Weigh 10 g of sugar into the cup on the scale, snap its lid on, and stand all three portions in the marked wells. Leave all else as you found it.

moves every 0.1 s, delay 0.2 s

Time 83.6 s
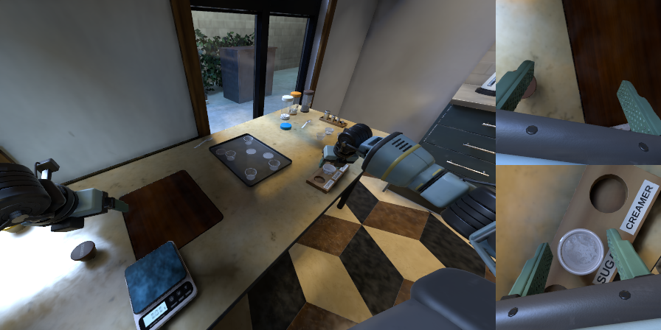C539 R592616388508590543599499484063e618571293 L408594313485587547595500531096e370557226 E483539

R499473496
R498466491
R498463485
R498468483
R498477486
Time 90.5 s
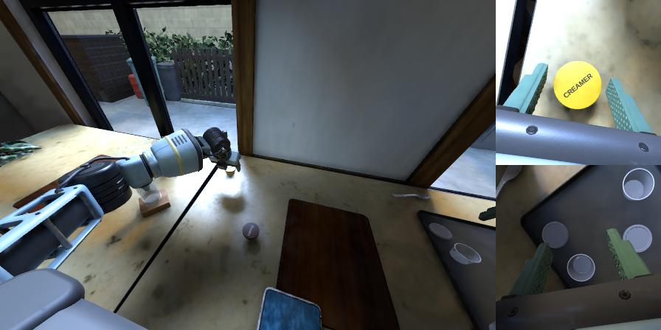C539 R661594304531590531572499431063e638563211 L484619389512589545596500473068e422567311 E517539

hold
L500500500500500500500
hold
hold
hold
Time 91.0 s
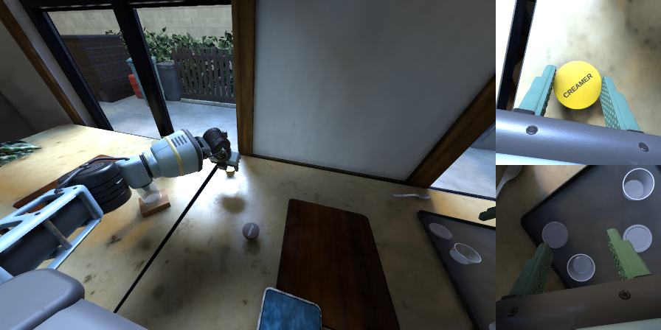C539 R661594304531590531572499431063e638564211 L484619389513588545596500473050e422568310 E517539

L500500500500500500495
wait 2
R492501500500498500505 L500496500e499494501
R481501501500496500500 L500491499
R465502502500493500500 L498483495
R453504503500490500500 L497477490
R445504503500488500500 L494469483
R443504503499487501500 L493467475
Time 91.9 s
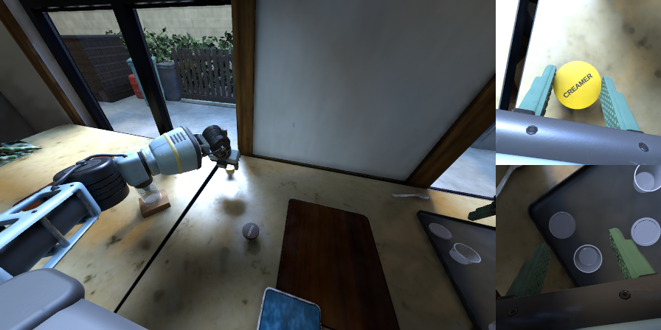C539 R648596305528590534579499438068e638565210 L483612387512588545596500473050e419564311 E517539

R443505503499487501500 L491469472
R443505503500487501500 L492472473
R442504503500488501500 L494479480
R442504503499488500500 L497487488
R443505503499487500500 L498495494
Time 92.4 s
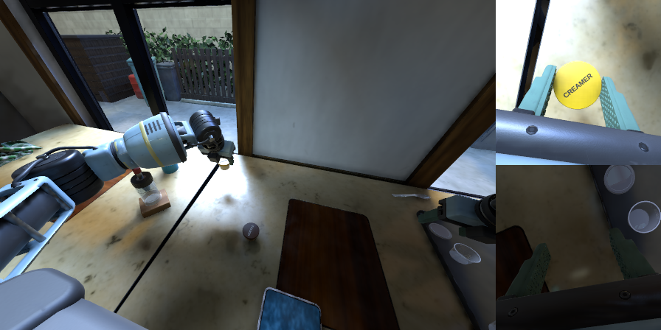C539 R620598306519590539590499457068e635569216 L480598375513588546596500473050e408558308 E517539

R444505503500487501500e490508521
R443504503500488501500e487507525 L500500500
R443503503500488500500
R444504503500488500500
R445504503499488501500
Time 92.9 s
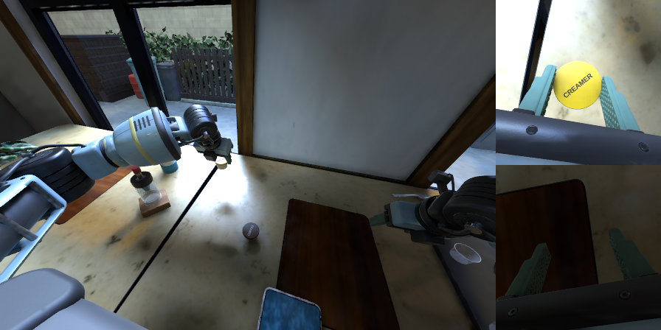C539 R588600308510590542598499479068e628574229 L479595372513588545596500473050e407558308 E517539

R445504503499487501500
R443504503500487501500
R443504502500488500500
R443504502500488500500
R443504503500487501500
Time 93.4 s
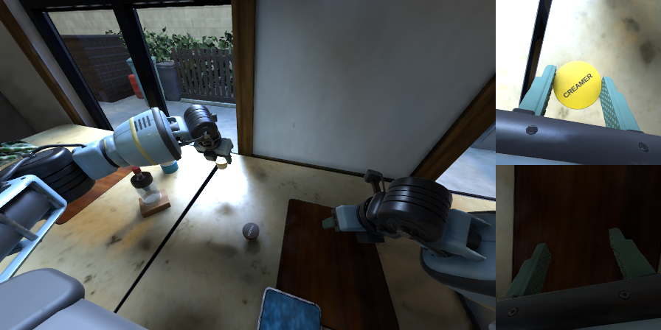C539 R558602310500591543600500502068e615580245 L479595372512588545596500473050e407558308 E517539

R443504503500487501500
R443504502500488501500
R443504502500488501500
R445504502500488500500
R449504502500488500500
